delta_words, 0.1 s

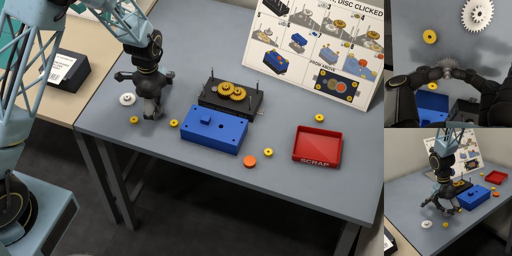R -191 1261 1011, 1 100 -1, 14 1 99, 15, tips 0 -21 157, 30 126 155, 0 17 159, -30 126 155. Base. Camera 1291, -5 80 59, 100 6 0

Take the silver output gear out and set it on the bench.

R left 1 down 18 tipaway 0 close 15t500504498i500500500m500493497r500500500 B500500500
